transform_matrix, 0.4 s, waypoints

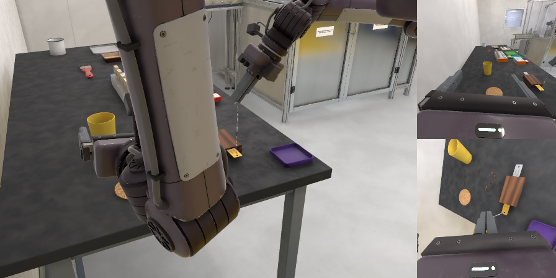R 444 82 1026, 32 48 -82, 11 -88 -47, 2. L 354 428 1076, 96 -26 -11, -27 -96 -12, 110. Camera -158 645 1344, 70 -54 -47, -62 -78 -2
right matrix: 0.942 0.110 0.317 0.444 -0.058 -0.877 0.477 0.082 0.330 -0.468 -0.820 1.026; gripper: 0.002
left matrix: 0.072 -0.270 0.960 0.354 -0.146 -0.955 -0.257 0.428 0.987 -0.121 -0.108 1.076; gripper: 0.110

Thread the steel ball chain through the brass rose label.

right matrix: 0.942 0.110 0.316 0.444 -0.058 -0.877 0.477 0.082 0.330 -0.468 -0.820 1.026; gripper: 0.006
left matrix: 0.072 -0.269 0.961 0.354 -0.146 -0.956 -0.257 0.428 0.987 -0.121 -0.108 1.076
